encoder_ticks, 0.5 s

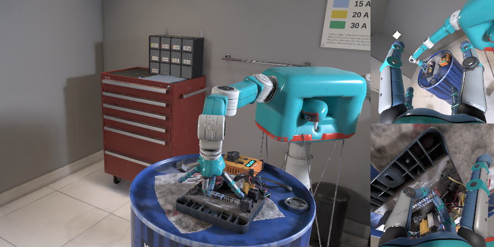R joints 71 68 -67 32 -85 100 15, 479 -622 914, -18 9 -98, -79 59 20, 11, tips 0 -14 123, 94 0 111, 0 11 121, -95 0 110. L joints 65 28 -14 89 -55 81 -129, 424 37 1200, -38 -92 -10, -92 38 4, 126, tips 0 73 123, 73 0 123, 0 -73 123, -73 0 123. Torso joints 397. Camera 1312 -923 1397, -92 24 -30, 24 97 4
2861,2822,1287,2411,1079,3188,2222,11,0,-14,123,94,0,111,0,11,121,-95,0,110,2783,2363,1894,3058,1427,2966,586,126,0,73,123,73,0,123,0,-73,123,-73,0,123,397

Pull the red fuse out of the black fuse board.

2866,2795,1287,2324,1094,3228,2217,18,0,-15,123,96,0,109,0,18,124,-97,0,108,2782,2363,1894,3058,1427,2966,586,126,0,73,123,73,0,123,0,-73,123,-73,0,123,397
